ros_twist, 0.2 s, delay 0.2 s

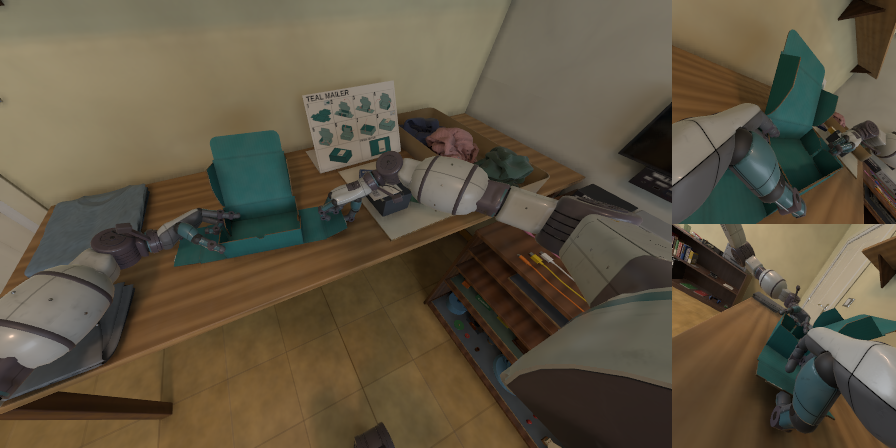R 686 -244 17, 7 35 -94, 19 92 35, 21, tips 24 29 133, 26 87 135, 9 55 93. L 744 88 63, -44 -83 -34, -89 46 4, 78, tips 22 6 153, 21 -130 152, 8 -54 93. Base. Camera 214 -32 592, 60 -27 -75, -42 -91 0

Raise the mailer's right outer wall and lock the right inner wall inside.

right_twist: {linear: {x: -0.002, y: -0.001, z: 0.009}, angular: {x: 0.05, y: -0.01, z: 0.00}}
right_gripper: {position: 0.014}
right_thumb: {thumb_x: 0.000, thumb_y: 0.000, thumb_z: 0.000}
right_index: {index_x: 0.000, index_y: -0.005, index_z: 0.000}
right_middle: {middle_x: 0.000, middle_y: 0.000, middle_z: 0.000}
left_twist: {linear: {x: 0.000, y: 0.000, z: 0.000}, angular: {x: 0.00, y: 0.00, z: 0.00}}
left_gripper: {position: 0.064}
left_thumb: {thumb_x: 0.000, thumb_y: 0.000, thumb_z: 0.000}
left_index: {index_x: 0.000, index_y: 0.000, index_z: 0.000}
left_middle: {middle_x: 0.000, middle_y: 0.000, middle_z: 0.000}
cmd_vel: {linear: {x: 0.000, y: 0.000}, angular: {z: 0.00}}
